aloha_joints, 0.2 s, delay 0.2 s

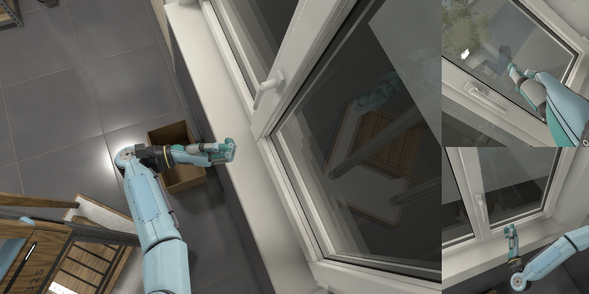R joints -39 65 67 112 20 -105 29, 379 622 1374, 27 96 7, 96 -27 4, 0, tips 64 95 80, 23 80 105, 5 84 111, -13 78 106, -32 68 91. Torso joints 886. Camera 448 378 2083, -7 27 -96, 91 41 5
[-0.684, 1.138, 1.176, 1.953, 0.343, -1.830, 0.506, 0.00, 0.064, 0.095, 0.080, 0.023, 0.080, 0.105, 0.005, 0.084, 0.111, -0.013, 0.078, 0.106, -0.032, 0.068, 0.091, 0.886]

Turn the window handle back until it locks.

done
